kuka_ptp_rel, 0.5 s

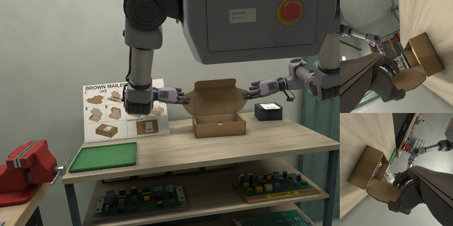R joints 30 19 69 95 -90 -160, 609 -191 1018, 71 66 -26, -68 73 1, 41, tips 15 20 124, 23 76 125, 5 76 125, -11 40 65, -27 37 59. L joints 31 12 70 89 -89 -158, 615 132 1017, 68 -68 -26, 70 71 -1, 46, tips 15 -17 124, 23 -77 125, 5 -78 125, -11 -40 66, -27 -38 59. Torso joints 556. Base. Camera -587 179 1268, 97 2 -25, 0 -100 -8

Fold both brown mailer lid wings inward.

R: PTP_REL {A1 2.95, A2 -2.50, A3 -5.02, A4 -2.63, A5 0.09, A6 -2.18}
R: GRIP(29.6)
R: SET_thumb({thumb_x 0.1, thumb_y 7.4, thumb_z -1.2})
R: SET_index({index_x -0.4, index_y -3.7, index_z -0.1})
R: SET_middle({middle_x 0.0, middle_y -3.3, middle_z 0.0})
R: SET_ring({ring_x 0.0, ring_y 0.6, ring_z -0.8})
R: SET_little({little_x 0.0, little_y 1.4, little_z -1.4})
L: PTP_REL {A1 2.86, A2 -2.29, A3 -5.25, A4 -2.26, A5 0.53, A6 -2.39}
L: GRIP(33.2)
L: SET_thumb({thumb_x 0.5, thumb_y -6.8, thumb_z -0.4})
L: SET_index({index_x -0.5, index_y 3.8, index_z 0.0})
L: SET_middle({middle_x 0.0, middle_y 3.3, middle_z -0.4})
L: SET_ring({ring_x 0.0, ring_y 0.0, ring_z -1.5})
L: SET_little({little_x 0.0, little_y 0.0, little_z -1.6})
